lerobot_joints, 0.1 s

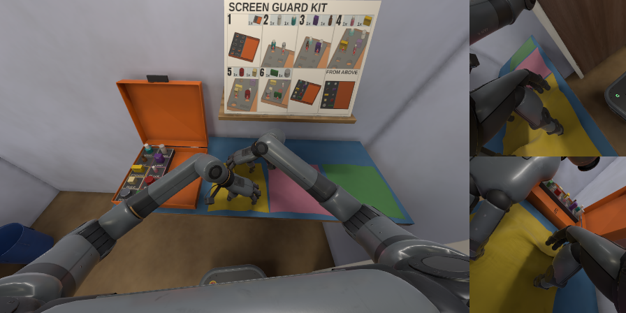R joints 24 34 -33 104 63 -71 -41, 530 -71 35, 7 0 -100, 14 99 1, 76, tips 17 3 124, 28 96 125, 6 95 124, -17 97 121. L joints 29 31 -47 99 -113 67 131, 391 -58 36, 6 -1 -100, 13 99 0, 81, tips 17 4 124, 28 -91 125, 6 -97 125, -17 -97 121. Torso joints 668. Base. Head -5 50. Camera 127 -6 618, 64 -6 -77, -9 -100 0
{"right_j1.pos": 24.2, "right_j2.pos": 33.5, "right_j3.pos": -33.2, "right_j4.pos": 104.2, "right_j5.pos": 63.2, "right_j6.pos": -70.8, "right_j7.pos": -40.8, "right_grip.pos": 79, "right_thumb_x.pos": 17.2, "right_thumb_y.pos": 3.3, "right_thumb_z.pos": 123.6, "right_index_x.pos": 28.0, "right_index_y.pos": 95.6, "right_index_z.pos": 125.2, "right_middle_x.pos": 5.6, "right_middle_y.pos": 95.4, "right_middle_z.pos": 124.5, "right_ring_x.pos": -17.1, "right_ring_y.pos": 97.2, "right_ring_z.pos": 121.4, "left_j1.pos": 28.9, "left_j2.pos": 30.5, "left_j3.pos": -46.6, "left_j4.pos": 99.4, "left_j5.pos": -113.3, "left_j6.pos": 67.1, "left_j7.pos": 130.6, "left_grip.pos": 84, "left_thumb_x.pos": 16.9, "left_thumb_y.pos": 3.5, "left_thumb_z.pos": 124.0, "left_index_x.pos": 27.6, "left_index_y.pos": -91.4, "left_index_z.pos": 125.0, "left_middle_x.pos": 5.6, "left_middle_y.pos": -96.6, "left_middle_z.pos": 124.6, "left_ring_x.pos": -17.1, "left_ring_y.pos": -97.1, "left_ring_z.pos": 121.2, "t1.pos": 667.6, "forward.pos": 0.0, "left.pos": 0.0, "turn_left.pos": 0.0, "pan.pos": -5.0, "tilt.pos": 50.0}

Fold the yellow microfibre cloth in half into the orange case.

{"right_j1.pos": 25.2, "right_j2.pos": 32.5, "right_j3.pos": -34.5, "right_j4.pos": 103.7, "right_j5.pos": 61.8, "right_j6.pos": -70.9, "right_j7.pos": -39.6, "right_grip.pos": 58, "right_thumb_x.pos": 17.2, "right_thumb_y.pos": 15.6, "right_thumb_z.pos": 123.6, "right_index_x.pos": 27.0, "right_index_y.pos": 85.1, "right_index_z.pos": 125.1, "right_middle_x.pos": 5.6, "right_middle_y.pos": 83.5, "right_middle_z.pos": 124.5, "right_ring_x.pos": -16.1, "right_ring_y.pos": 86.2, "right_ring_z.pos": 121.4, "left_j1.pos": 28.0, "left_j2.pos": 31.8, "left_j3.pos": -46.0, "left_j4.pos": 100.0, "left_j5.pos": -112.1, "left_j6.pos": 66.8, "left_j7.pos": 129.3, "left_grip.pos": 65, "left_thumb_x.pos": 16.9, "left_thumb_y.pos": -6.8, "left_thumb_z.pos": 123.9, "left_index_x.pos": 26.7, "left_index_y.pos": -81.1, "left_index_z.pos": 125.0, "left_middle_x.pos": 5.6, "left_middle_y.pos": -84.6, "left_middle_z.pos": 124.6, "left_ring_x.pos": -16.1, "left_ring_y.pos": -86.1, "left_ring_z.pos": 121.2, "t1.pos": 667.6, "forward.pos": 0.0, "left.pos": 0.0, "turn_left.pos": 0.0, "pan.pos": -4.9, "tilt.pos": 50.0}
